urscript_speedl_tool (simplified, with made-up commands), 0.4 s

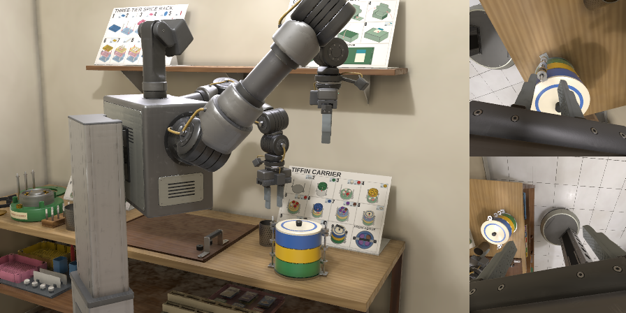R 236 200 1328, 0 100 0, -20 0 -98, 110. L 133 495 1716, 0 100 0, 89 0 46, 35. Camera 715, 0 19 98, 100 0 0

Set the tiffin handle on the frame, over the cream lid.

right: speedl(in_tool([0.000, 0.000, 0.000, 0.00, 0.00, 0.00]), a=5)
right: rq_move(0)
left: speedl(in_tool([0.188, -0.090, 0.080, 0.00, -0.02, -1.84]), a=5)
left: rq_move(173)
